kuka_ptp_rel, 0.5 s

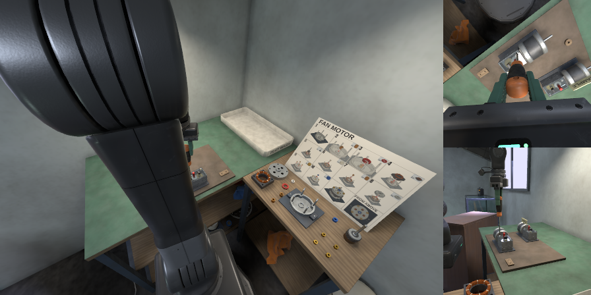R joints -1 8 102 0 70 -161, 396 -61 1098, 0 0 -100, 31 95 0, 31. Torso joints 479. Camera -91 -29 1528, 71 -26 -66, -35 -94 0

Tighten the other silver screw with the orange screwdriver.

PTP_REL {A1 0.22, A2 -0.09, A3 0.08, A4 0.10, A5 -0.09, A6 54.13}
GRIP(0.1)
